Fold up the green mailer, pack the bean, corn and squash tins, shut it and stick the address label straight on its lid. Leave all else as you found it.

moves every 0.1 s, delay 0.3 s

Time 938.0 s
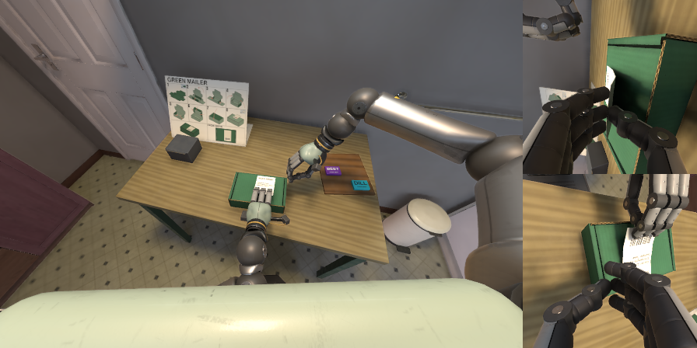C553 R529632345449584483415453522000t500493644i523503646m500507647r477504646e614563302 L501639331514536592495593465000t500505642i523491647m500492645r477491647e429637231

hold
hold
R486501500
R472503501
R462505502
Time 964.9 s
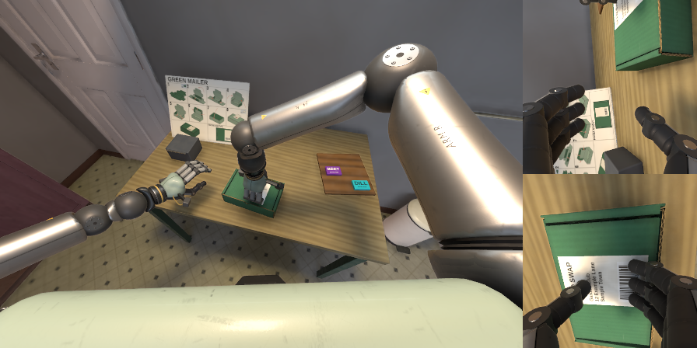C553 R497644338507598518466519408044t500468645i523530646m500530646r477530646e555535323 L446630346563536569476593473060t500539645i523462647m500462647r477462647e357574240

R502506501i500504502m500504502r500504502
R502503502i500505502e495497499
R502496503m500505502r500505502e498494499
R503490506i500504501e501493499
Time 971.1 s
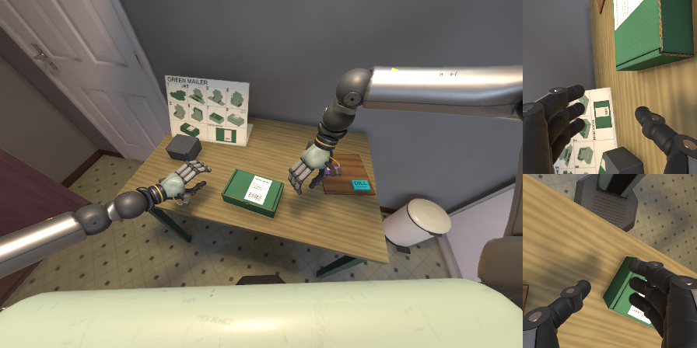C553 R536621329477593471408470474045t500468645i523530646m500531647r477530646e608532305 L445630346563536569476593473060t500539645i523462647m500462647r477462647e356574240

done
